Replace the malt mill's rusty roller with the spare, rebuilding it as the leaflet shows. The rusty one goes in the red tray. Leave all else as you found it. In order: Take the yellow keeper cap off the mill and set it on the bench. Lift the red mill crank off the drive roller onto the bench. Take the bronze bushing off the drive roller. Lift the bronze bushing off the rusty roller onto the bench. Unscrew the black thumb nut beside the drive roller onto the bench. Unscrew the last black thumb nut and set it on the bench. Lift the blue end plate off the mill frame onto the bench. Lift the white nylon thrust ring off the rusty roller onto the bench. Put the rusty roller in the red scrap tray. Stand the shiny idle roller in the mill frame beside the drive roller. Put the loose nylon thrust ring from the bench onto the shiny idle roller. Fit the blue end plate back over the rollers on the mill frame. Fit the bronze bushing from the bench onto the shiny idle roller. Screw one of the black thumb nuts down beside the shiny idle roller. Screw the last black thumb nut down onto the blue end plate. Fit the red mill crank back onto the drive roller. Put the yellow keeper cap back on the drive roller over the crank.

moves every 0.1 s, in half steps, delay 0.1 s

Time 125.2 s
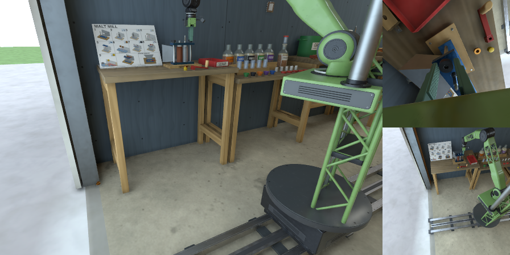C523 R497516652500600500511500401033e567392582

R500500500500578500500
R500500500500578500500
R500500500500554500500
R500500500500522500500
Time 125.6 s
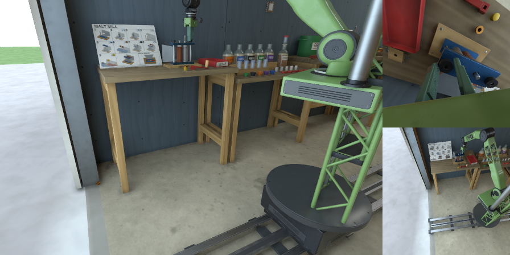C523 R497516652500600500454500411033e567392582

hold
hold
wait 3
R500502500
hold
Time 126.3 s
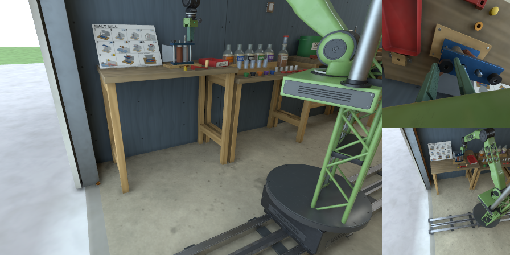C523 R497516652500600500450500414033e567392582

hold
hold
R500500500500500500467
hold
hold
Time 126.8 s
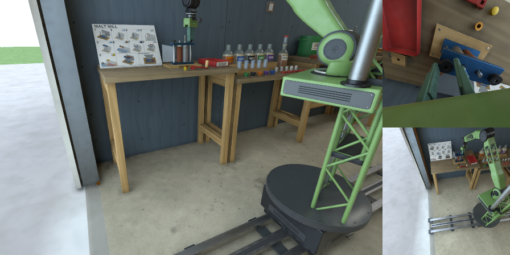C523 R497517652500600500450500413029e567392582

hold
hold
hold
R500498500500490500500
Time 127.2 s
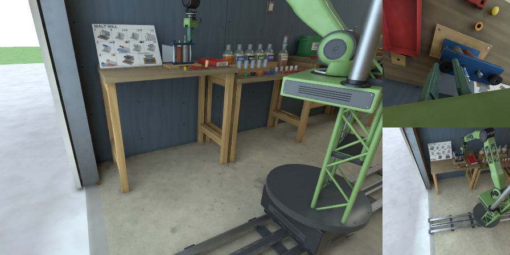C523 R497517652500600500450500413027e567392582

R500498500500460500500
R500498500500432500500
R500498500500422500500
R500498500500422500500
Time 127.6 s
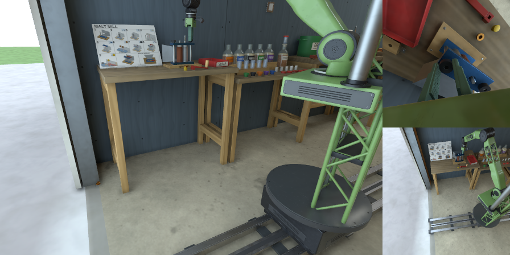C523 R497517652500600500484500401027e567392582

R500498500500422500500
R500498500501420499500
R500498500501420499500
R499498499500422500500
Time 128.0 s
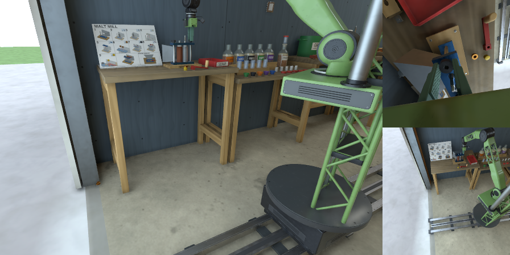C523 R497517652500600500543500410027e567393582

R500498500500422500500
R500498500500420500500
R500498500500420500500
R499498499501422501500
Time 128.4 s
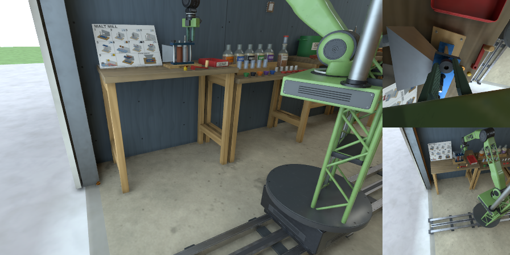C523 R497517652500600500587500451027e566393582

R499498499500422500500
R500498500500422500500
R500498500501422501500
R500498500500420500500
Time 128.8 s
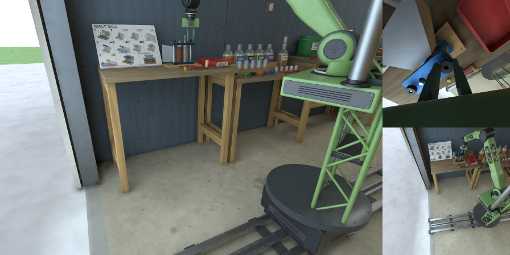C523 R497517652500600500600500509027e566393582

R500498497500420500500
R501498499500422500500
R501498499500422500500
R501498499500420500500
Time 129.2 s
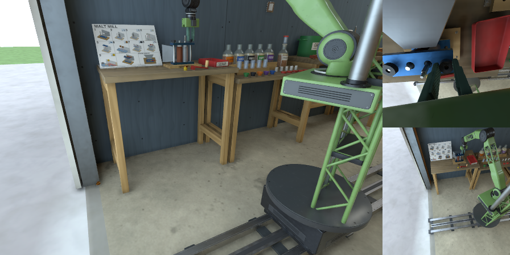C523 R497517652500600500576500564027e566393582

R501498499500420500500
R501498499500422500500
R501498499500422500500
R501498499500422500500
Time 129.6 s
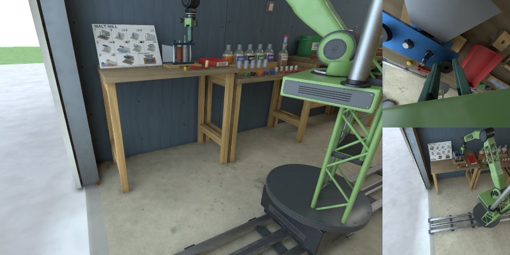C523 R497516652500600500526500597027e566393582

R501498499500422500500
R501498499500420500500
R501498499500420500500
R500498500500422500500
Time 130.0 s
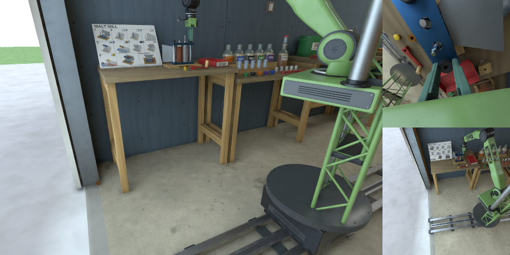C523 R497516652500600500465500594027e566392582

R500498500500422500500
R501498501500420500500
R501498501500420500500
R500498500500422500500
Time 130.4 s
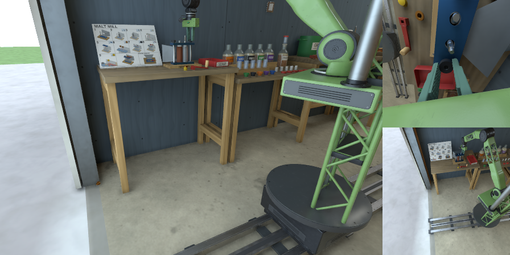C523 R497516652500600500418500557027e566393582

R500498500500422500500
R500498500500422500500
R501498501500422500500
R500498500500420500500
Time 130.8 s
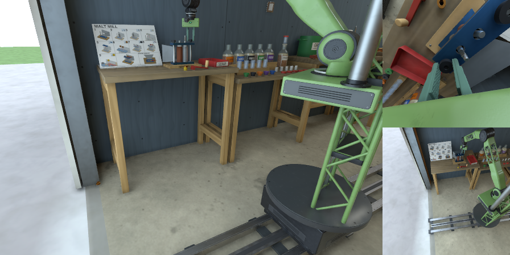C523 R497516652500600500400500501027e566393582

R500498500500420500500
R500498500500436500500
R500498500500468500500
hold
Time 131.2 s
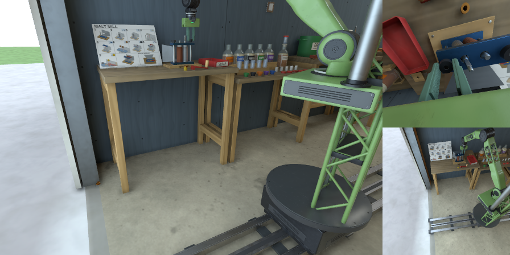C523 R497516652500600500413500451027e566393582

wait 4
R500496500
hold
hold
R500496500500500500510
R500496500500500500506
hold
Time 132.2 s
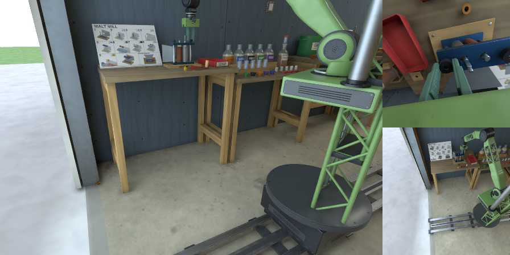C523 R497516652500600500413500450030e566392582

hold
R500502500500516500500
R500502500500548500500
R500502500500570500500
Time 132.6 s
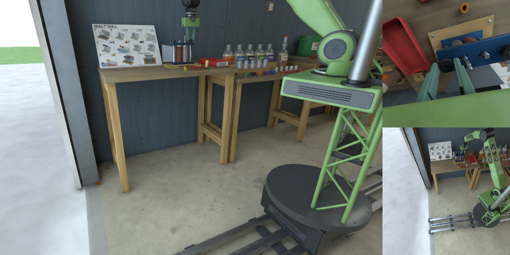C523 R497516652500600500409500459033e567392582

R500500500500578500500
R500500500500580500500
R500500500500578500500
R500500500500578500500
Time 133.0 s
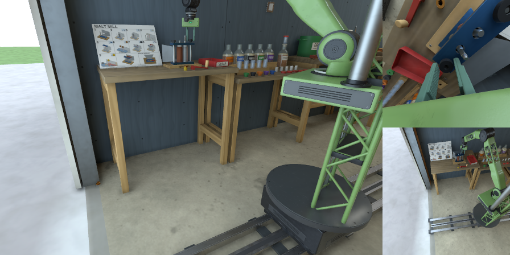C523 R497516652500600500402500518033e567392582

R500500500500578500500
R500500500500578500500
R500500500500580500500
R500498500500580500500
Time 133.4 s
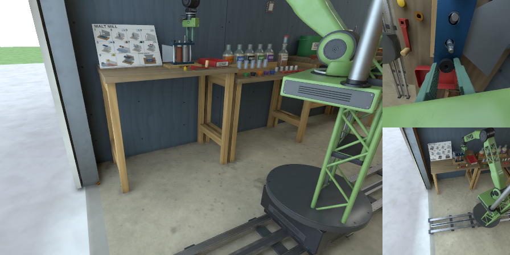C523 R497516652500600500429500571033e567392582

R500500500500578500500
R500500500500578500500
R500500500500578500500
R500500500500580500500
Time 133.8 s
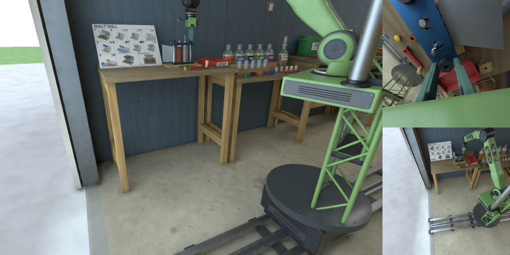C523 R497516652500600500482500598033e567392582

R500500500500580500500
R500500500499578501500
R500500500499578501500
R500500500500578500500
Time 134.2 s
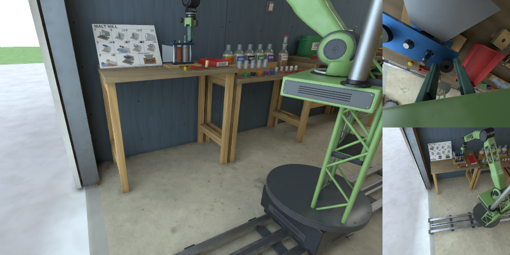C523 R497516652500600500542500591033e567392582

R500500500500578500500
R500500500500580500500
R500500500500580500500
R500500500500578500500
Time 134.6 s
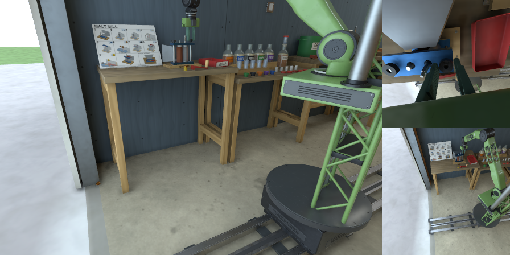C523 R497516652500600500587500550033e567392582

R500500500500578500500
R500500500500578500500
R500500500499578501500
R500500500499580501500
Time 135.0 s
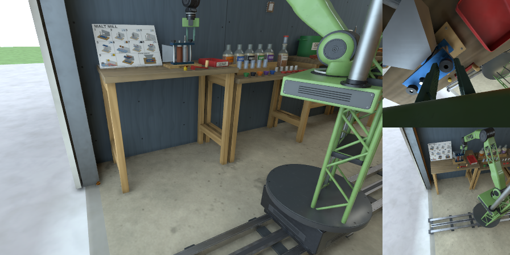C523 R497516652500600500600500492033e567392582

R500500500500580500500
R500500500500578500500
R500500500500578500500
R500500500500578500500
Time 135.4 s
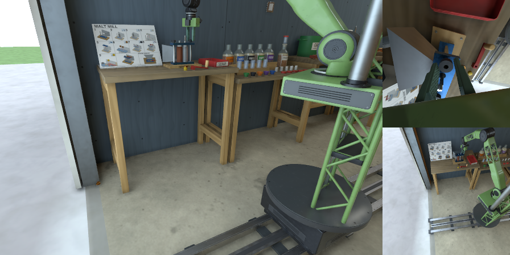C523 R497516652499600500577500436033e567392582

R500500500500578500500
R500500500500580500500
R500500500500580500500
R500500500500578500500
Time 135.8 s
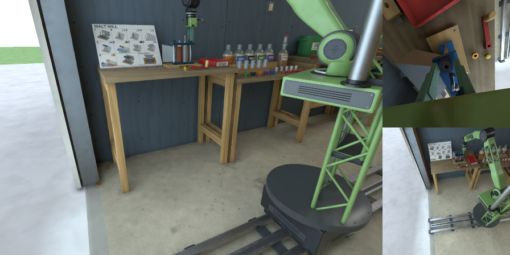C523 R497516652500600500526500404033e567392582

R500500500499578501500
R500500500499578501500
R500500500500578500500
R500500500500558500500
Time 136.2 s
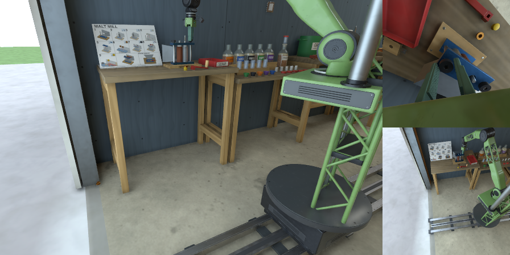C523 R497516652499600500467500406033e567392582

R500500500500526500500
hold
hold
hold
hold
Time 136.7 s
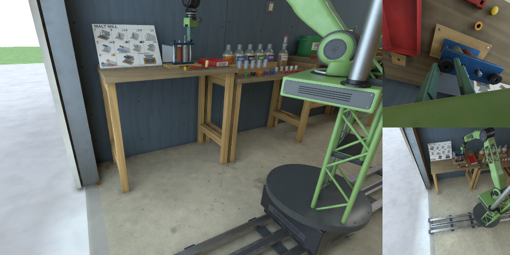C523 R497516652500600500450500414033e567392582

hold
hold
R500502500500500500467
hold
R500500500
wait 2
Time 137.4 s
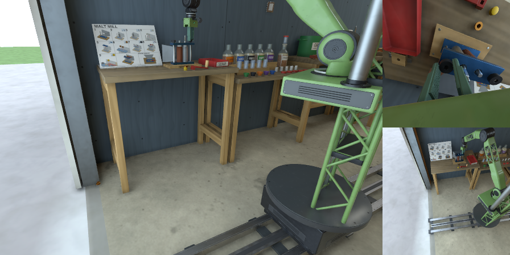C523 R497516652500600500450500414028e567392582

hold
R500498500500492500500
R500498500500462500500
R500496500500434500500
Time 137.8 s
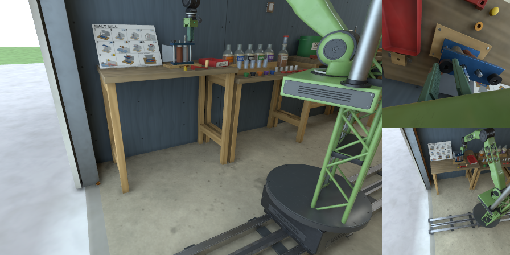C523 R497516652500600500452500412027e567392582

R500496500500422500500
R500496500500420500500
R500496500500420500500
R500496500500420500500
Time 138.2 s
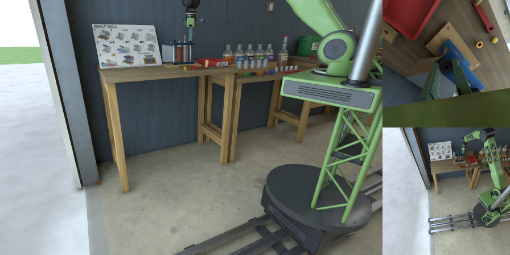C523 R497516652500600500505500400027e567392582

R500496500501420499500
R500496500500420500500
R500496500500422500500
R500496500501422501500
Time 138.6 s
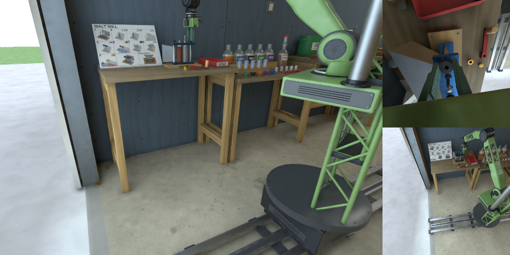C523 R497516652500600499562500422027e567393582

R500496500500420500500
R500496500500420500500
R500496500501420501500
R500496500501420501500
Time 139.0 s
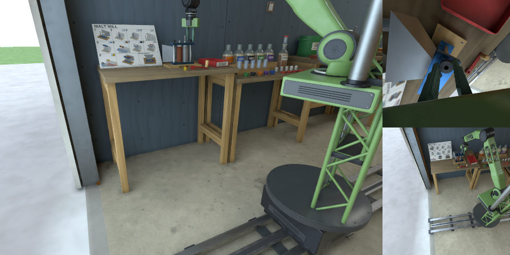C523 R497516652500600499596500472027e567393582

R500496500500420500500
R500496500500420500500
R500496500501420501500
R500496500501420501500
